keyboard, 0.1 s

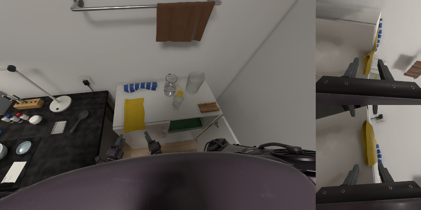R -74 691 205, -50 15 85, -1 -99 17, 49. L -228 689 186, 23 16 96, -2 -99 16, 48. Base. Camera 1040, 0 84 54, 100 0 0

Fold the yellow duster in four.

R> a1 f2 w3 i2 x3 L> d1 f1 w2 i2
